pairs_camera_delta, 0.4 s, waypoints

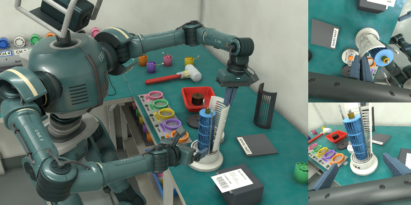R 122 147 1153, 54 -10 84, 82 28 -50, 110. L 265 -2 1205, -11 86 50, -96 3 -27, 4. Base. Camera 871, -2 -86 -52

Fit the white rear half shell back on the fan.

R: position x=+0 y=+0 z=+0 | L: position x=-2 y=+1 z=+0 rotation rx=-0.5 ry=-0.2 rz=+0.5
